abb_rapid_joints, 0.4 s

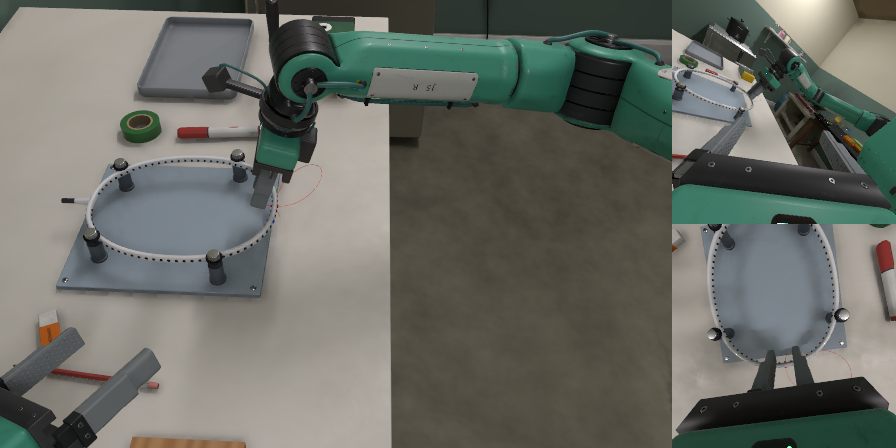R joints 76 24 -70 80 -110 84 13, 724 -78 850, 23 19 -95, 63 -77 0, 24. L joints 30 43 -11 98 -54 73 -34, 585 242 965, 11 -99 -7, -89 -13 44, 110. Torso joints 510. Camera 219 363 1467, 45 -53 -72, -76 -65 0
T_ROB_R: MoveAbsJ [75.8,23.9,-70.3,80.0,-109.5,83.9,12.9], vmax, fine, tool0;
T_ROB_R: g_MoveTo 24.0;
T_ROB_L: MoveAbsJ [29.7,43.3,-11.1,98.2,-54.0,72.9,-34.2], vmax, fine, tool0;
T_ROB_L: g_MoveTo 110.0;
Set_torso [510.2];

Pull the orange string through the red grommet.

T_ROB_R: MoveAbsJ [74.3,24.1,-70.9,80.0,-110.8,81.9,13.3], vmax, fine, tool0;
T_ROB_R: g_MoveTo 12.0;
